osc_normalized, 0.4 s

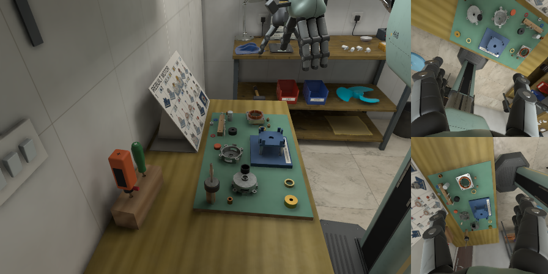R 420 -234 1155, 1 17 -99, -100 4 0, 126, tips 0 -75 145, 23 74 147, 0 74 147, -23 74 147. L 402 91 1250, -4 -2 -100, 43 -90 0, 126, tips 0 76 145, 23 -74 147, 0 -74 147, -23 -74 147. Base. Camera 489 771 1459, 19 -79 -58, -98 -20 -4

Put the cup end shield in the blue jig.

[-0.011, 0.009, -0.374, 0.000, 0.000, 0.000, -1.00, 0.000, 0.000, 0.000, 0.000, 0.000, 0.000, 0.000, 0.000, 0.000, 0.000, 0.000, 0.000, -0.046, 0.324, -0.310, -0.054, 0.055, 0.797, -1.00, 0.000, 0.000, 0.000, 0.000, 0.000, 0.000, 0.000, 0.000, 0.000, 0.000, 0.000, 0.000, 0.000, 0.000, 0.000]
